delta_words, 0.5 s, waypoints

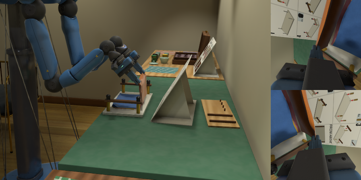R 17 378 1583, 68 73 -8, 73 -68 -9, 2. L 45 378 1816, 68 73 -8, -73 68 9, 2. Base. Camera 1338, 0 26 97, 100 -2 0

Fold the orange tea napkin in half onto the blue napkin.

R left 18 down 16 away 1 tipright 1 close 1 L left 18 down 17 away 1 cw 1 tipright 1 close 1 B500500500
